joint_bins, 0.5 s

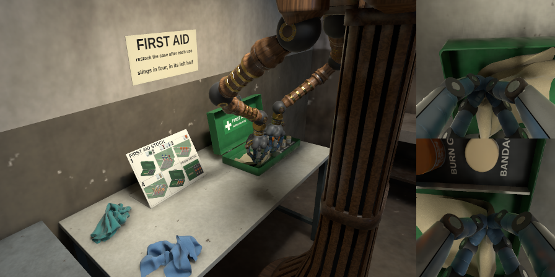R joints 84 66 -138 103 44 -48 -83, 442 -415 875, 13 6 -99, -64 77 -4, 1, tips 0 -9 179, 13 3 179, 2 11 178, -11 -2 177. L joints -10 57 -113 73 53 -58 -40, 459 -244 875, 11 -8 -99, 78 63 3, 0, tips 0 6 179, 10 -2 180, 2 -12 177, -12 0 178. Torso joints 650. Base. Camera -231 1122 1678, 56 -73 -40, -81 -59 -5

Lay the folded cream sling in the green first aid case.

132 127 121 129 125 131 129 0 128 128 128 128 128 128 128 128 128 128 128 128 128 124 127 130 125 127 132 0 128 128 128 128 128 128 128 128 128 128 128 128 128 128 128 128
